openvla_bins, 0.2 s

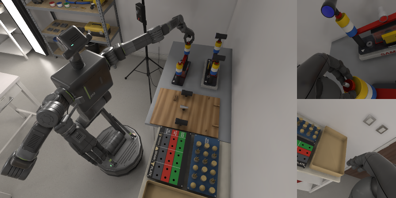R -220 201 714, 5 62 79, 84 40 -36, 96, tips 15 -12 123, 21 106 124, 4 106 125, -13 107 122, -28 104 102. L 335 -477 1486, 4 62 79, -99 13 -5, 17, tips 17 -31 124, 23 -64 125, 5 -61 125, -10 -41 58, -21 -39 53. Base. Camera 1126, -5 -61 -79

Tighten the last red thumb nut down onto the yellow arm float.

128 128 128 128 128 128 255 128 128 128 128 128 128 128 128 128 128 128 128 128 128 128 128 128 128 127 121 118 5 127 135 131 128 125 129 128 125 129 128 128 128 128 128 127 128 128 128
